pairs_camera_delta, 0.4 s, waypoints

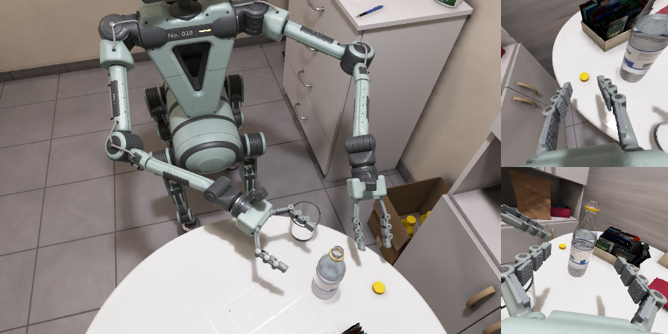R 119 192 875, 81 55 -21, -57 64 -51, 116. L 308 186 930, 12 99 -6, -99 11 -7, 52. Camera 1659, -1 -62 -78

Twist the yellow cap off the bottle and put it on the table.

R: position x=-35 y=-28 z=+6 rotation rx=+0.1 ry=+0.3 rz=-0.4 | L: position x=-2 y=-9 z=-2 rotation rx=+0.1 ry=+0.0 rz=+0.1
